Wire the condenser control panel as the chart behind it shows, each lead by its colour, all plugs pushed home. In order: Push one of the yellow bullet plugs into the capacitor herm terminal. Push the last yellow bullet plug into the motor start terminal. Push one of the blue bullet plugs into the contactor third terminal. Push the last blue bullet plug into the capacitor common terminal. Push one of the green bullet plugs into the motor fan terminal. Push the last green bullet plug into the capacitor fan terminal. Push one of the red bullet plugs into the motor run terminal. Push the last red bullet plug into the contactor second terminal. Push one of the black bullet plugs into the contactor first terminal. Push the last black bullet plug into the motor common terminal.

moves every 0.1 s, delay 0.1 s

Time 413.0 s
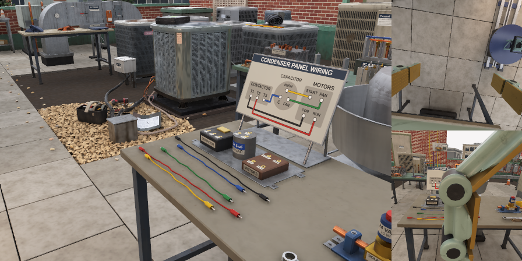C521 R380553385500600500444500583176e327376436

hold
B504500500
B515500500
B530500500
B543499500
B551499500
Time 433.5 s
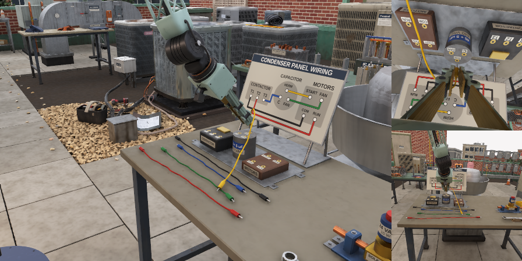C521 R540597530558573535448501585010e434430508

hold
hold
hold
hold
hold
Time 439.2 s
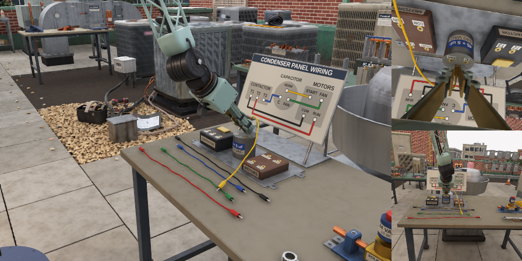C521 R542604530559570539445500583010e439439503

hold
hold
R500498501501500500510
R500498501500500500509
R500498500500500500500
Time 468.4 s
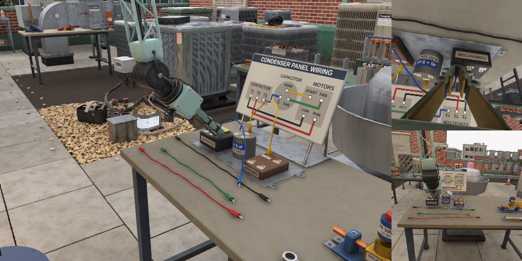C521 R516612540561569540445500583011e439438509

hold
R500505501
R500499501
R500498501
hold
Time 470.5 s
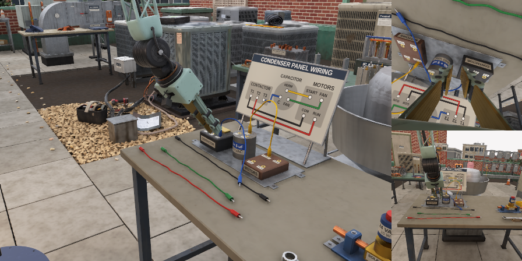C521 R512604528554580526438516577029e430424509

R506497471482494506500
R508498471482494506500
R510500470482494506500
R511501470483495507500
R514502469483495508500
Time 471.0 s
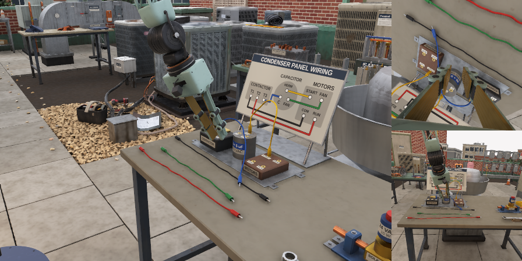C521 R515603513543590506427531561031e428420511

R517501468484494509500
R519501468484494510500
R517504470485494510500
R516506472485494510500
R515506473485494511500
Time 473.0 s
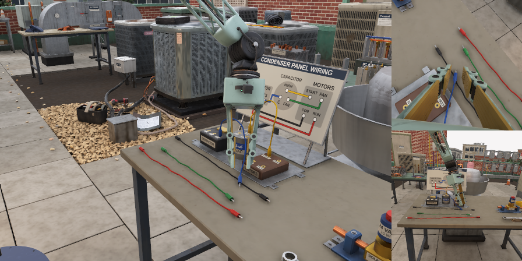C521 R531613482493590457401500516031e448459519

R501500500
hold
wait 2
R500512504500500500495
R501523507
R501525508500500500500
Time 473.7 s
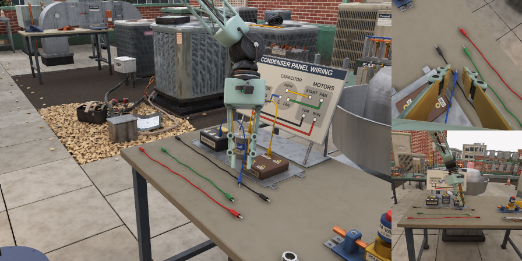C521 R531614483493590457401500516031e448460519

R501517506
R500510504
R500507502
R500502500
hold
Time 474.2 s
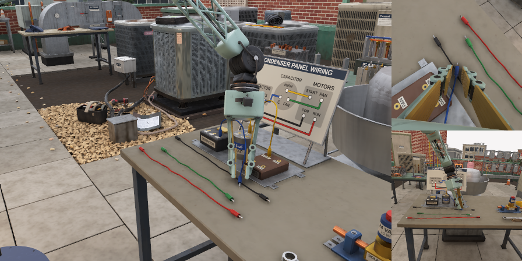C521 R532624486493590457401500516026e451468521

hold
R500500500500500500473
hold
hold
hold
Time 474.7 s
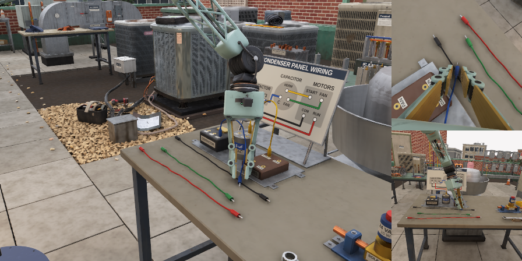C521 R532624486493590457401500516017e451468521

hold
hold
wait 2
R499487503501501495500
R499475508503503490500
R498469514505504487500
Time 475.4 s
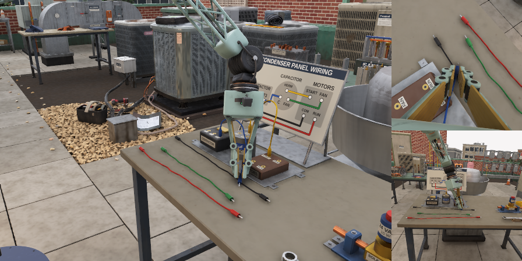C521 R532622486495590457401503516010e450464521

R499474517507505486500
R499476520509506485500
R499476522510505485500
R499480523511505487500
R500482524512505488500
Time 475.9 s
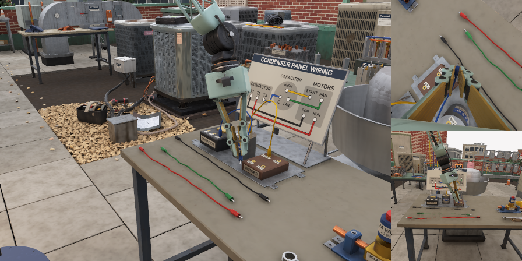C521 R531607496519593467408528527010e439439522

R501483525514505488500
R500484525515505489500
R500486524515505490500
R500489524516505491500
R500492522516505492500
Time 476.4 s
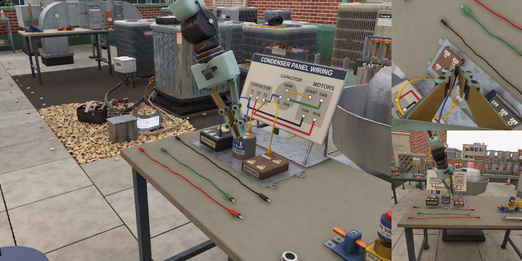C521 R532598510538592486419540544010e431424521

R500494519515505492500
R500496517514504493500
R497499516513504495500
R498499514513503496500
R498501514514503497500
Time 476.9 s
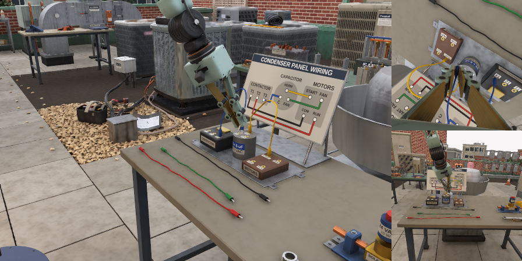C521 R533594520549587504430537561010e428420517

R500501514516504497500
R501502513518505497500
R501503512519505497500
R501505509519505497500
R501507506519505498500
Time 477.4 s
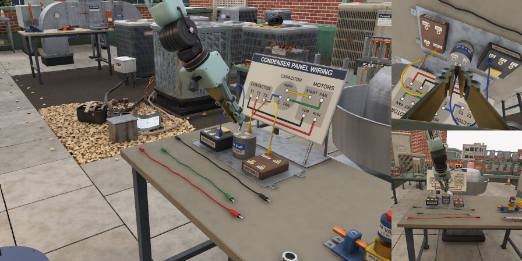C521 R532594528556580523438520576010e430422511

R501508502517504499500
R501507500513503500500
R501505499508502500500
hold
R501501499501500499500
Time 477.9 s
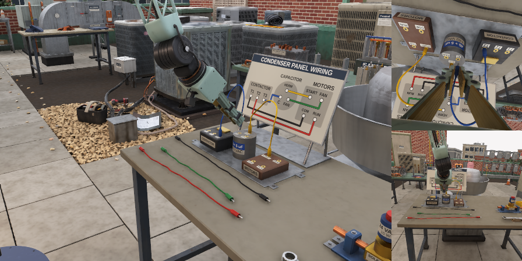C521 R532597530559571539445500583010e433429503

hold
hold
R500503499
R500507499
R501508499
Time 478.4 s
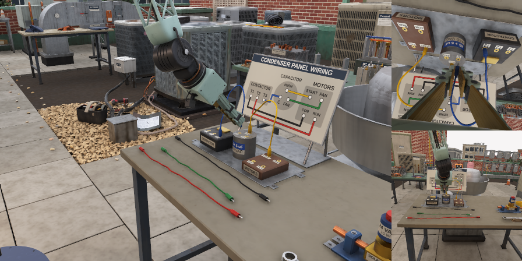C521 R533597529559570539445500583010e434430502

R500506500500500499500
R500505500
R500505500
hold
hold
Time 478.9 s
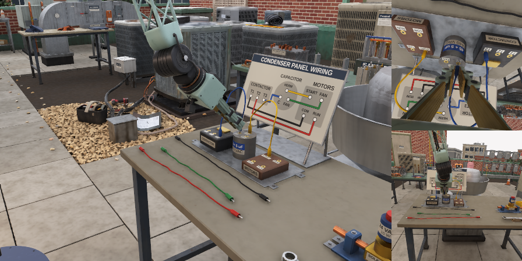C521 R533601529560570539445500583010e435433502

R500507500
R500513500
R500515500
R500517499
R501515500
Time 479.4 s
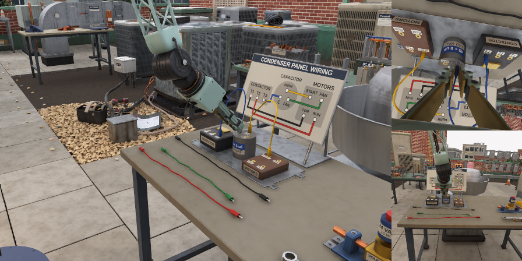C521 R532603529561569540445500583011e437436501

hold
hold
hold
R501504500
R501499500
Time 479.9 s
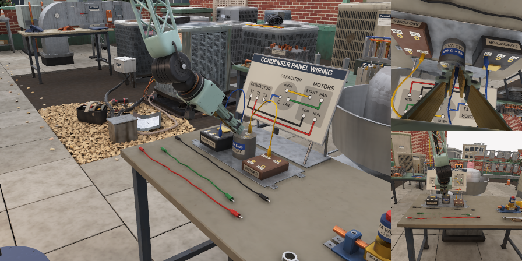C521 R532604529561568541444500583010e437437501

R501498500
R501498499
R501498499
hold
R501498499500500500510
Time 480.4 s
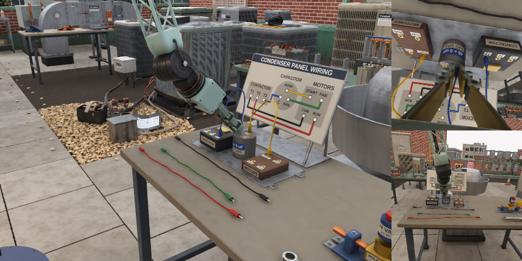C521 R532604529560570539445500583010e437436502

R501498499500501499509
hold
hold
hold
hold
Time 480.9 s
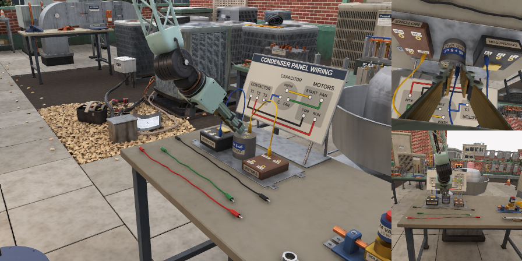C521 R533604529560570539445500584020e437436502

hold
R492492491496498500500
R485485482492496501500
R484483475488494502500
R487491473484492503512
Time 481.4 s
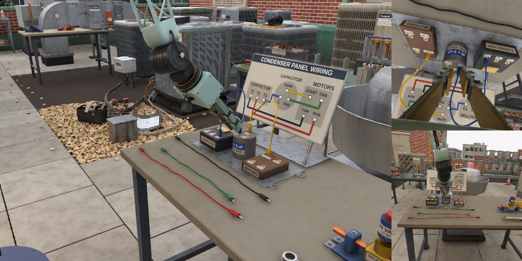C521 R528599524558573536442506581020e434431501

R490495473482491503500
R491496472482492503500
R493499471482492503500
R493502471482491503500
R494502472482491504500
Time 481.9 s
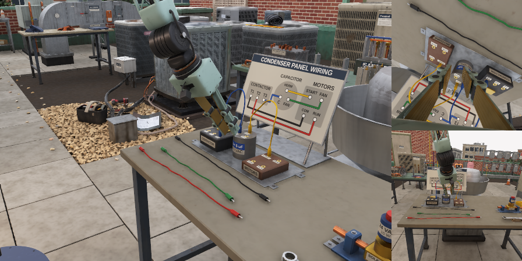C521 R523597509550584521429527565032e428421500

R496503472482492504500
R497504471482492504500
R497505472482492504500
R497506472482492504500
R498507473482491504500
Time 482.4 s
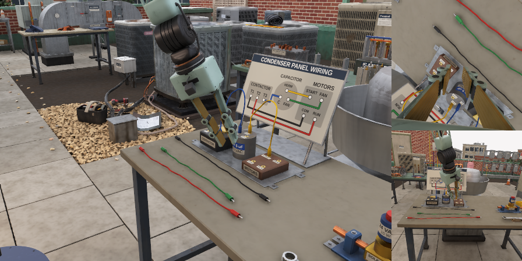C521 R520599494543590502417538541032e427420501

R499506474483492504500
R500506477484492505500
R500506478483492505500
R499508478483492505500
R500508479483491505500
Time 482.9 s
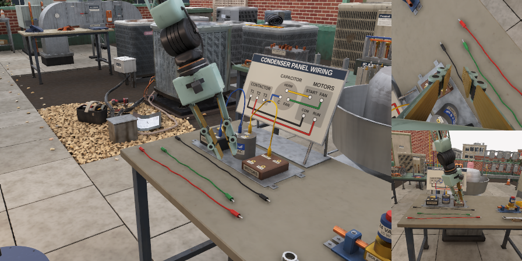C521 R519603481536591482409539515032e429423503

R501508479482491506500
R501509481482491506500
R500509483483491505500
R501509485483491505500
R502509487483491506500
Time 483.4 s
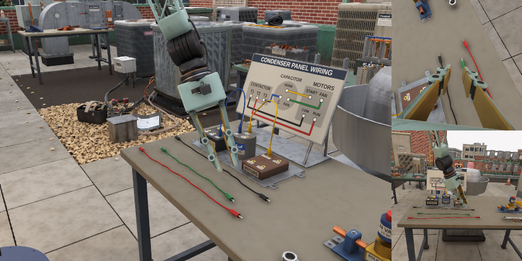C521 R518608470532587462405529487032e434430507

R501509489483491506500
R501508491483490506500
R501508494483490506500
R502508496484490506500
R502507498486492505500
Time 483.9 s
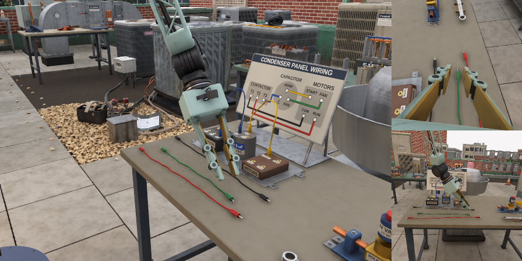C521 R519613465531577444407510464032e440440514

R501505500488493504500
hold
R500501500497499500500
hold
hold
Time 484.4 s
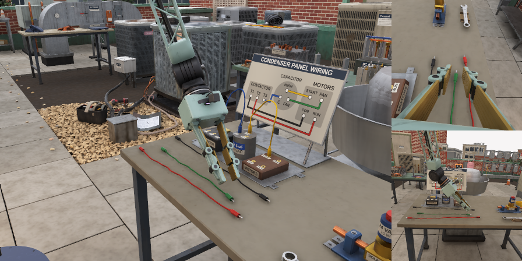C521 R519614465532571437411500455032e443447519

R500513500500500500494
R500525500
R500527500
R499519500
R500510500
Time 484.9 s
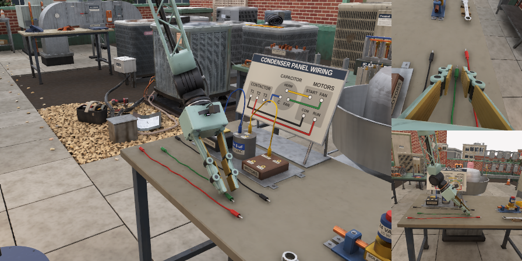C521 R519623465531571437411500455026e446454519

R500507500
hold
R500501500500500500500
R500501500
R500501500500500500490
R500501500500500500490
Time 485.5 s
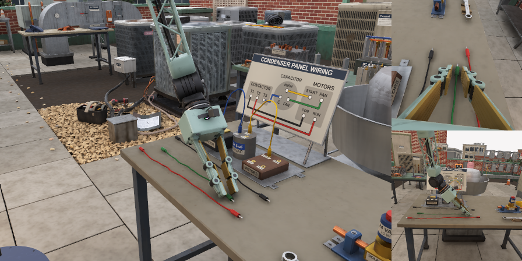C521 R519626465532570436411500455026e447457519

R500501500500500500490
R500501500500500500479
hold
hold
hold
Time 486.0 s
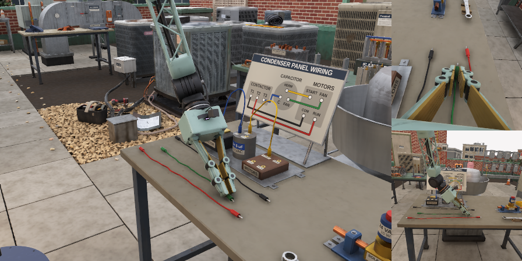C521 R519626465532570436411500455010e447457519

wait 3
R502491501504502497500
R504482503508505495500
R506479505512507493500
R509483506515508492500
R510486507516509492500
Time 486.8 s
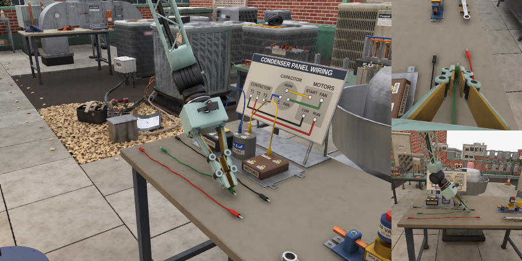C521 R521620467534574441408511461010e444449517

R512485509516509492500
R513487510516508492500
R514488511516508492500
R515490512516508492500
R516490513516508492500
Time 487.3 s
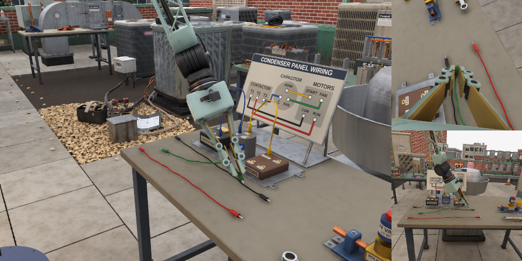C521 R527612472537583457407533484010e439439511

R518490513516508492500
R518491514516508493500
R519493515517508493500
R519493515517508493500
R520493515517508494500
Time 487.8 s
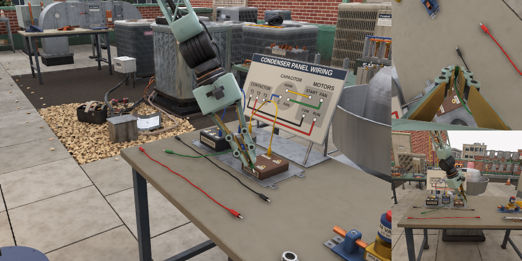C521 R536608479543587475412547511010e437435507

R521494515518507494500
R520496515518507494500
R521495514517507495500
R520497514517507496500
R520497514518507496500
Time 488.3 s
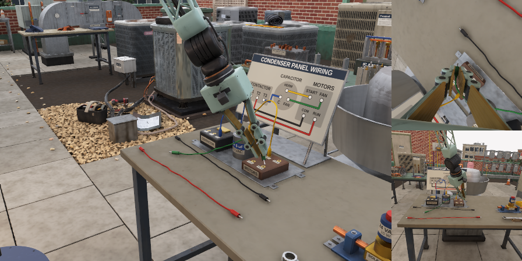C521 R546605488549587494421548539010e437435501

R522498513518507496500
R515502513519507498500
R517501511519507498500
R515503510519507498500
R513504509518507498500
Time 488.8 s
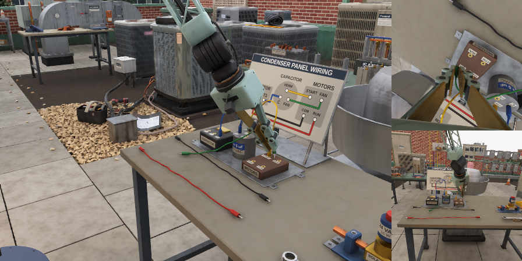C521 R555605495554583514431534564010e439441495

R511506508518507499500
R508506506519507499500
R506508504519507500500
R504508502516505500500
R501507500512504500500
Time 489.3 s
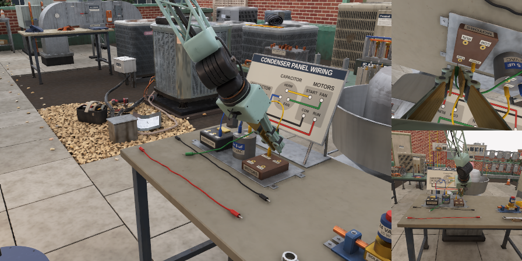C521 R560607499558575532442510581010e441450488

R500505500508503500500
hold
hold
hold
hold
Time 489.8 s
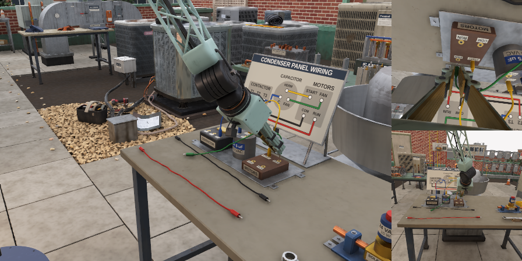C521 R561609500559571539445500584010e442455484

hold
hold
R499501500
hold
hold
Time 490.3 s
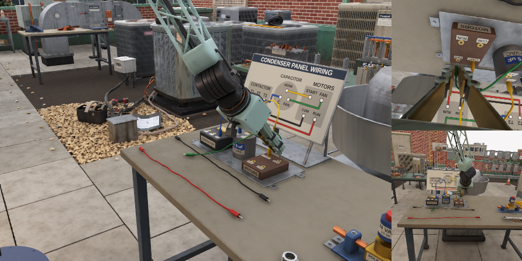C521 R561610500559571539445500584010e442455484

hold
hold
R500503500
R501507499
R501507499
